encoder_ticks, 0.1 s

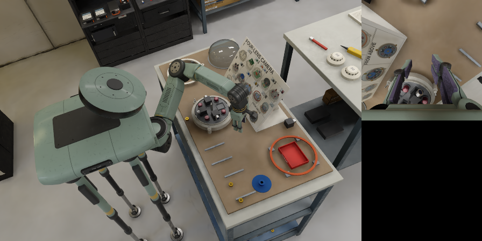R joints -52 115 68 113 64 98 -14, 630 -77 127, 9 3 -99, -80 -59 -10, 46. Torso joints 597. Base. Camera 236 -816 1312, 9 60 -80, 93 -33 -14
1458,3355,2819,3333,2776,3168,1886,46,597,0,0,2048

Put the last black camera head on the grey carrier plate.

1576,3360,2868,3260,2836,3184,1707,50,596,0,0,2048
